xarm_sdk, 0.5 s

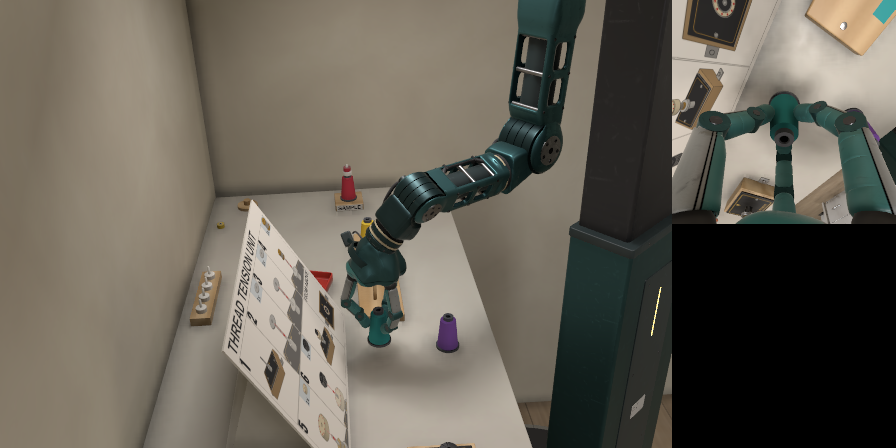R 146 341 81, 0 0 -100, -65 -76 0, 25, tips 0 -20 152, 18 10 152, -19 11 151. Base. Camera -592 1023 822, 68 -55 -48, -66 -75 -6
arm.set_servo_cartesian([145.6, 341.4, 81.0, -179.9, 0.3, -40.2])
arm.set_gripper_position(146)
arm.move_thumb(0.0, -20.2, 151.5)
arm.move_index(18.0, 10.4, 151.6)
arm.move_middle(-19.0, 11.0, 151.5)
base.move(0.0, 0.0, 0.0)

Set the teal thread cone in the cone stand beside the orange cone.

arm.set_servo_cartesian([234.2, 269.0, 113.1, -180.0, -0.1, -51.0])
arm.set_gripper_position(58)
arm.move_thumb(0.0, -7.7, 145.5)
arm.move_index(1.5, 0.9, 142.6)
arm.move_middle(-2.5, 1.0, 142.5)
